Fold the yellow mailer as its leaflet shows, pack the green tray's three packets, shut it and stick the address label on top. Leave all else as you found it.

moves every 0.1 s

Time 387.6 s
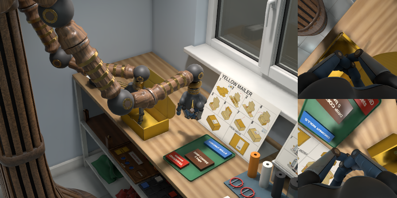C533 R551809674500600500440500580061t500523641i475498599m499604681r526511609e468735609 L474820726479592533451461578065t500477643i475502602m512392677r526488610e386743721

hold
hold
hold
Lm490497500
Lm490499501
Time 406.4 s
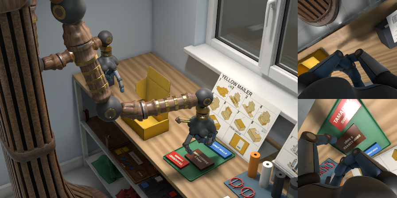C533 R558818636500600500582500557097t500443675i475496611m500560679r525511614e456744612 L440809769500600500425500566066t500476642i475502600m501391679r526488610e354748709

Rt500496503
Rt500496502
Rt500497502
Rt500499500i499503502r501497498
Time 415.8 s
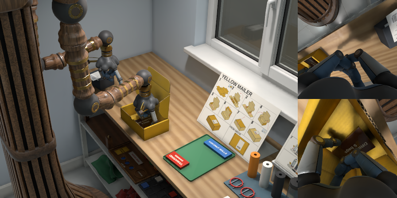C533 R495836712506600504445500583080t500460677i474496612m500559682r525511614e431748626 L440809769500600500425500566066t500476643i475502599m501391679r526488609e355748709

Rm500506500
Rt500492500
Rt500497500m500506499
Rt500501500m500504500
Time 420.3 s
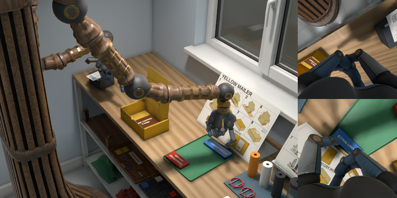C533 R584824656500600500440500580090t500455676i474496612m500565679r525511614e484732633 L440809769500600500425500566066t500476643i475502599m501391679r526489609e354748709

hold
R498499501
hold
hold
hold
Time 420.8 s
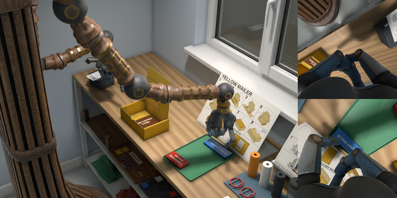C533 R584824657500600500440500580090t500455676i474496612m500565679r525511614e484732633 L440809769500600500425500566066t500476643i475502599m501391679r526489609e354748709

Rt500485503m500509500
Rt500484503
Rt500484503m500509500
Rt500484502m500509500
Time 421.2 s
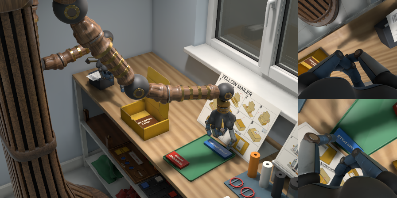C533 R584824657500600500440500580114t500440679i474496612m500573679r525511614e484732633 L440809769500600500425500566066t500476642i475502600m501391679r526489609e354748709

Rt500484501m500509500
Rt500484500m500509499
Rt500484499m500509499
Rt500483499m500507500
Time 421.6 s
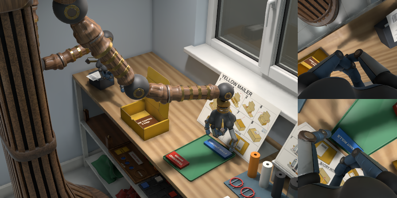C533 R584824657500600500440500580143t500420680i474496612m500583678r525511614e484732633 L440809769500600500425500566066t500476642i475502600m501391679r526489609e354748709

Rt500485499
Rm500503500
Rm500503500
Rm500502500
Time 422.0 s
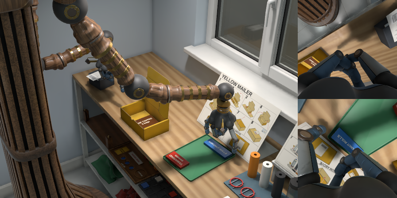C533 R584824657500600500440500580164t500405679i474496612m500589679r525511614e484732633 L440809769500600500425500566066t500476641i475502600m501391679r526489609e354748709

R498500501
R495506505
R493513508
R494517507
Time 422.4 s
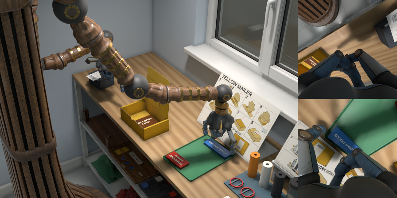C533 R582828659500600500440500580164t500405679i474496612m500589679r525511614e484732634 L440809769500600500425500566066t500476642i475502599m501391679r526489609e354748709

R496516504
R497514503500501500500
R496511503
R495505505
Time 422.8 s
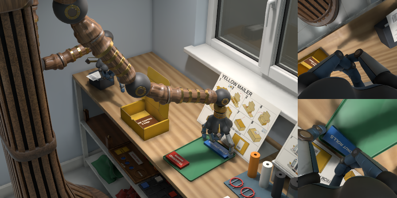C533 R581834660500600500441500581164t500405679i474496612m500589679r525511614e485731635 L440809769500600500425500566066t500476643i475502599m501391679r526489609e354748709

R494502507
R494502507
R494504505
R496503503
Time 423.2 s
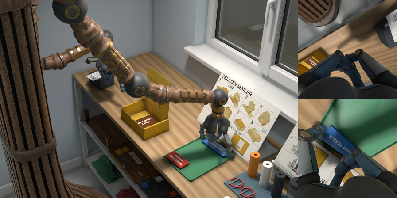C533 R579836663500600500441500581165t500405679i474496612m500589679r525511614e484731636 L440809769500600500425500566066t500476642i475502599m501391679r526489609e354748709

hold
Rm500501500
Rm500502500
Rt500506500
Rt500507501m500491501
Rt500507501
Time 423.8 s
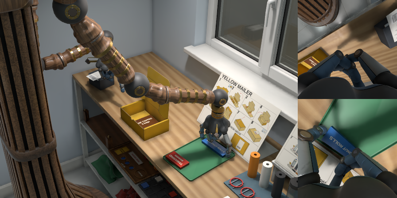C533 R579836663500600500441500581160t500409679i474496612m500589679r525511614e484731636 L440809769500600500425500566066t500476642i475502599m501391679r526489609e354748709

Rt500506500
hold
Rt500504500
Rt500505500m500498500
Rt500506500
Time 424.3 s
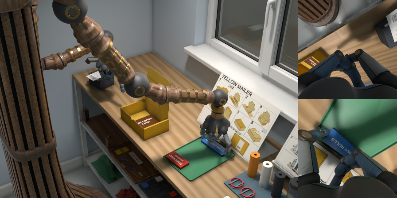C533 R579836663500600500441500581147t500415680i474496612m500582680r525511614e484731636 L440809769500600500425500566066t500476642i475502599m501391679r526489609e354748709

Rt500506500
Rt500506500
Rt500506500
Rt500506500
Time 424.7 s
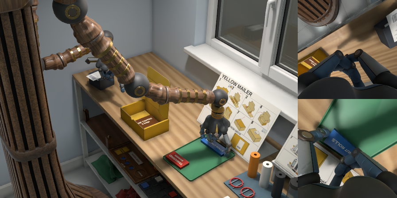C533 R579836663500600500441500581146t500418679i474496612m500583679r525511614e484731636 L440809769500600500425500566066t500476642i475502599m501391679r526489609e354748709

hold
R499497500
R499491500
R499485500
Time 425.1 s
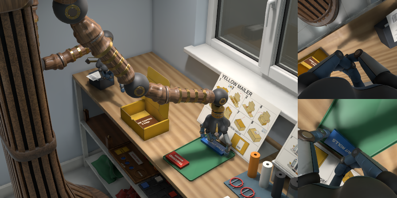C533 R579835663500600500441500581145t500419679i474496612m500584679r525511614e484732636 L440809769500600500425500566066t500476642i475502600m501391679r526489609e354748709

R499482500
R499483500
R499489500
hold
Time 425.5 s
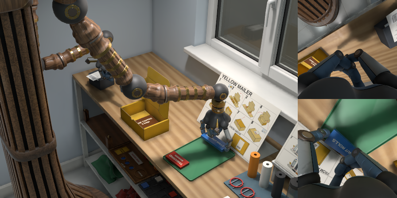C533 R579829663500600500441500581145t500419679i474496612m500584679r525511614e481733635 L440809769500600500425500566066t500476642i475502599m501391679r526489609e354748709

hold
R499487500
R497473500
R485464499
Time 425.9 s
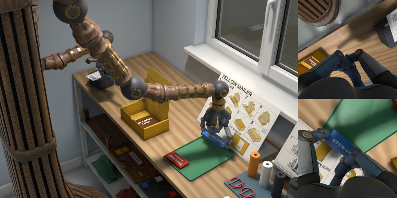C533 R579823663500600500441500581145t500419679i474496612m500584679r525511614e480734634 L440809769500600500425500566066t500476642i475502599m501391679r526489609e354748709

R469464499
R452476499501500500500
R441490499501501499500
R436497499
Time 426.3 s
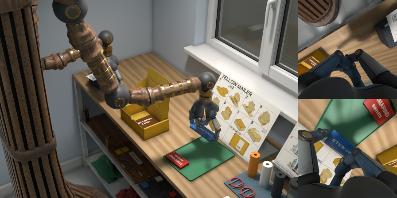C533 R561812662502600501442500581145t500419679i474496612m500584679r525511614e460743629 L440809769500600500425500566066t500476642i475502599m501391679r526489609e354748709

R435499500501501500500
R435500500501501500500
R435500499501501500500
R435499499501501500500
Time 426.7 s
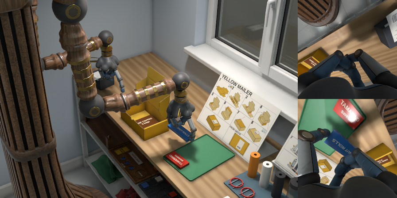C533 R533812662504600503443500582145t500419679i474496612m500584679r525511614e433748622 L440809769500600500425500566066t500476642i475502599m501391679r526489609e354748709

R434500500501501500500
R434501502500501500500
R436501506500501500500
R444500519501501500500
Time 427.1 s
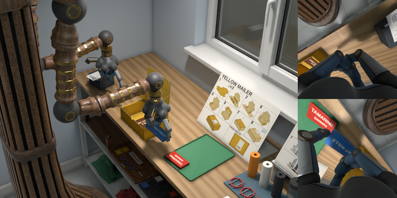C533 R505812663506600503445501583145t500419679i474496612m500584679r525511614e409747612 L440809769500600500425500566066t500476642i475502599m501391679r526489609e355748709

R453501535501500500500e477495494
R463501548
R472500555
R477500558
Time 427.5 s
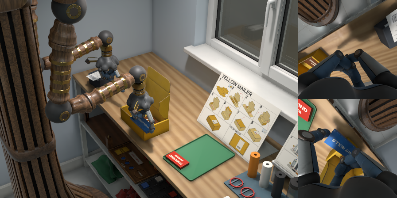C533 R488812682506600503445501583145t500419679i474496612m500584679r525511614e405746612 L440809769500600500425500566066t500476641i475502599m501391679r526489609e355748710

R483499558
R501499556
R518502551
R521515536
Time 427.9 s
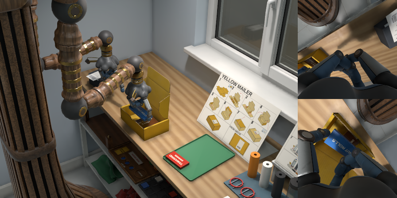C533 R487813707506600503445501583145t500419679i474496612m500584679r525511614e422749621 L440809769500600500425500566066t500476642i475502599m501391679r526489609e355748710

R516529520
R507535507
R501533500
R500525498
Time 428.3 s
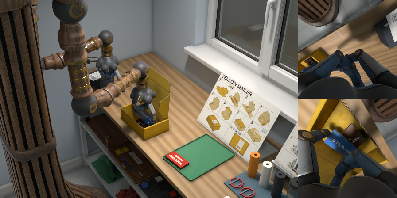C533 R491825713505600503445501583145t500419679i474496612m500584679r525511614e428748625 L440809769500600500425500566066t500476642i475502599m501391679r526489609e354748709

R500517498
R500509499 Li501498509
hold
hold
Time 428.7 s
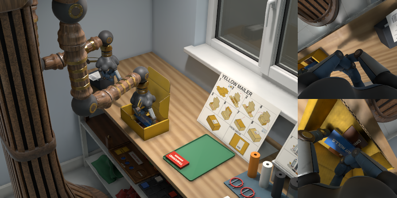C533 R491832713506600504445500583145t500419679i474496612m500584679r525511614e429748625 L440809769500600500425500566066t500476642i475502599m501391679r526489609e355748709

hold
hold
hold
R500499498
hold
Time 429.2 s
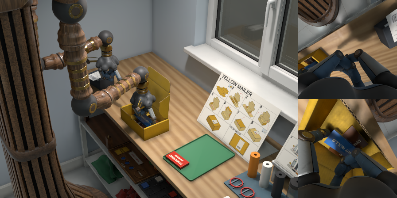C533 R491832713506600504445500583145t500419679i474496612m500584679r525511614e428748625 L440809769500600500425500566066t500476642i475502599m501391679r526489609e355748709

hold
hold
Rt500489499m500505500
Rt500485498m500507499
Rt500484498m500509499
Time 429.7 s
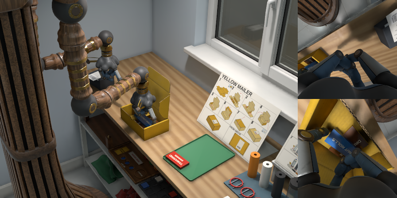C533 R492832712506600504445500583157t500411679i474496612m500587679r525511614e428748625 L440809769500600500425500566066t500476642i475502599m501391679r526489609e355748709

Rt500495499m500505499
Rt500504501m500501500
Rt500510501m500498500
hold
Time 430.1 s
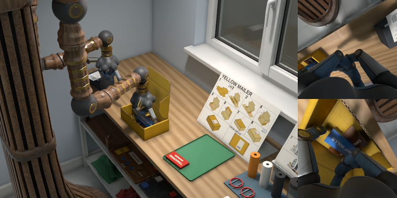C533 R492832712506600504445500583163t500409679i474496612m500592679r525511614e428748625 L440809769500600500425500566066t500476641i475502599m501391679r526489609e355748709

Rt500503500
hold
Rt500498500
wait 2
R500488499t500499500
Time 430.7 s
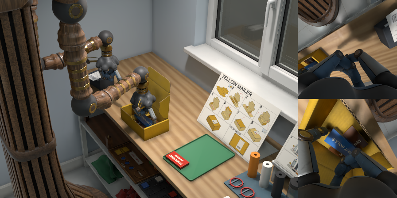C533 R492832712506600504445500583159t500412679i474496612m500590679r525511614e428748625 L440809769500600500425500566066t500476642i475502599m501391679r526489609e355748709

R499474499
R496461496
R492457489 Li501498509
R482470472
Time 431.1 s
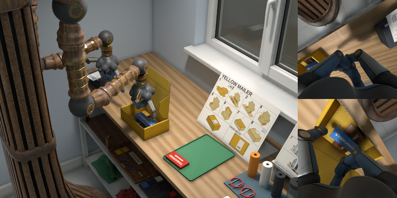C533 R490817710506600504445500583160t500411679i474496612m500590679r525511614e425749623 L440809769500600500425500566066t500476641i475502599m501391679r526489609e355748709

R475488455
R486498445
R505500441e465495484
R518501441
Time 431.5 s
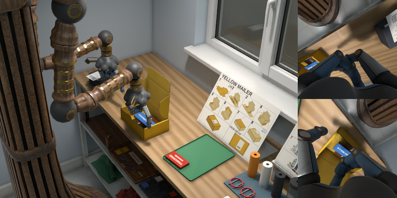C533 R486813688506600505444499583160t500411679i474496612m500590679r525511614e407747613 L440809769500600500425500566066t500476641i476502599m501391679r526489609e355748709

R524502442499502500500
R527501444499507500500
R529501447499514500500
R529501456499523501500
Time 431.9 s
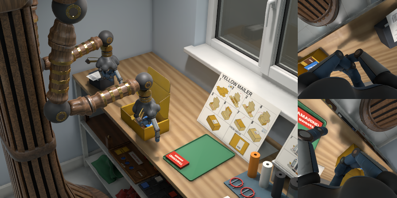C533 R498814664506600504454499589160t500411679i474496612m500590679r525511614e403746611 L440809769500600500425500566066t500476642i475502599m501391679r526489609e355748710

R530500466500532502500
R530500474500535502500 Li500498508
R529500478499535501500
R528500479499536501500
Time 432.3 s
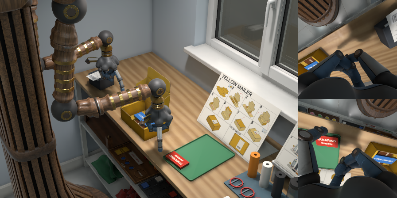C533 R510814653504600502496498600160t500411679i474496612m500590679r525511614e410748616 L440809769500600500425500566066t500476642i475502599m501391679r526489609e355748710

R528500478500536502500
R528500478500535502500
R528500478500534502500
R527504479500533501500
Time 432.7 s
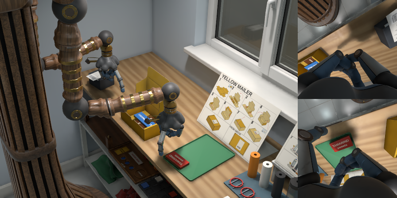C533 R524815642501600500555499584160t500411679i474496612m500590679r525511614e422749619 L440809769500600500425500566066t500476642i475502599m501391679r526489609e355748709

R524510482500530501500
R514518489500519500500
R504522496500507500500
R500514499
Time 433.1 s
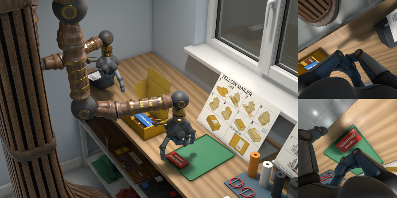C533 R531822637499600500578500563160t500411679i474496612m500590679r525511614e429749620 L440809769500600500425500566066t500476641i475502599m501391679r526489609e355748709

R499504500
hold
R498499500
hold
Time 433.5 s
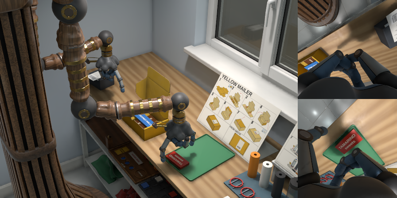C533 R531824637500600500577500563160t500411679i474496612m500590679r525511614e429749619 L440809769500600500425500566066t500476641i475502599m501391679r526489609e355748709

hold
hold
R499499501
hold
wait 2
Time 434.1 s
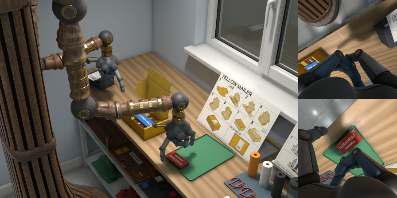C533 R531824637500600500577500563160t500411679i474496612m500590679r525511614e429749619 L440809769500600500425500566066t500476642i475502599m501391679r526489609e355748709

Rt500514501m500491501
hold
Rt500514501m500491501
Rt500514500m500491500
